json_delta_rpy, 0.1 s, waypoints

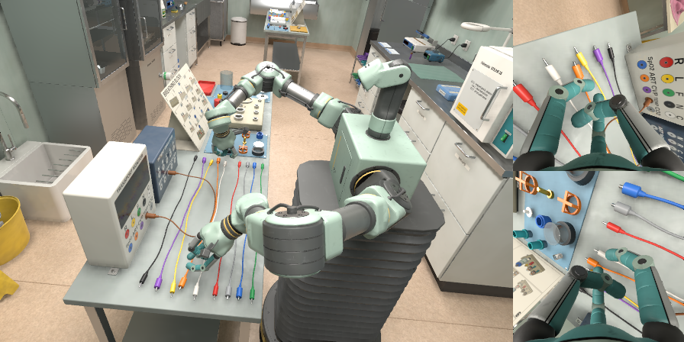R 487 -288 924, -10 -47 -88, 13 87 -48, 31, tips 0 28 103, 18 10 147, -18 10 147. L 519 264 925, 69 11 -72, 71 12 70, 24, tips 0 -28 103, 14 -8 147, -14 -8 146. Base. Camera 357 798 1614, 0 -82 -58, -100 -6 7

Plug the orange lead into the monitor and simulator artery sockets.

{"right": {"position": {"x": 10.6, "y": 3.6, "z": -6.9}, "rotation": {"roll": -3.1, "pitch": 0.4, "yaw": -1.5}, "thumb": {"thumb_x": 0.0, "thumb_y": 0.3, "thumb_z": -0.3}, "index": {"index_x": -0.1, "index_y": -0.5, "index_z": -0.2}, "middle": {"middle_x": 0.0, "middle_y": 0.1, "middle_z": 0.0}}, "left": {"position": {"x": -8.1, "y": -3.6, "z": -7.2}, "rotation": {"roll": 0.0, "pitch": 0.1, "yaw": 16.0}, "thumb": {"thumb_x": 0.0, "thumb_y": 0.0, "thumb_z": -1.0}, "index": {"index_x": 0.8, "index_y": -0.1, "index_z": 0.0}, "middle": {"middle_x": 0.0, "middle_y": -0.6, "middle_z": -0.8}}, "base": {"forward": -0.1, "left": 0.6, "turn_left": 0.0}}
